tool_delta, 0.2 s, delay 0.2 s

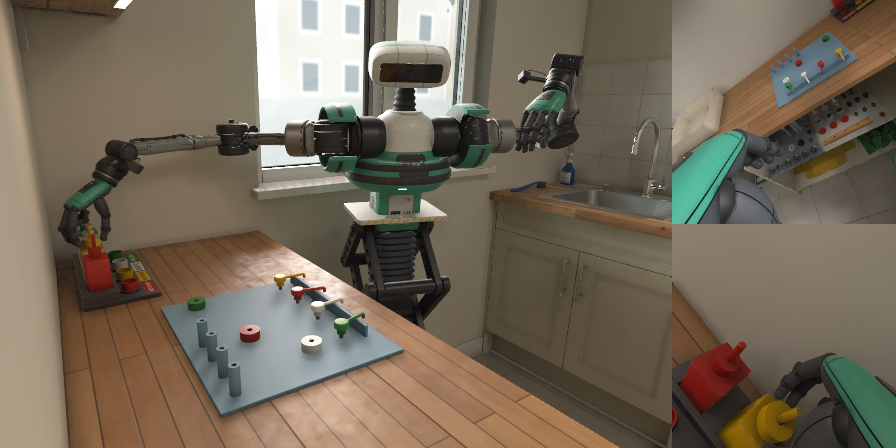R -578 310 1022, -1 100 1, -64 0 -77, 43, tips 15 18 124, 24 76 125, 6 76 125, -10 40 63, -22 40 56. L 491 101 1144, 0 100 0, 75 0 66, 96, tips 15 12 123, 21 -106 124, 4 -106 125, -13 -107 122, -28 -104 102. Base. Camera 438, 0 26 97, 100 0 0

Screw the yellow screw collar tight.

R500501500498500440499t501500500i500500500m500500500r500500503l500500503 L500500500 B500500500
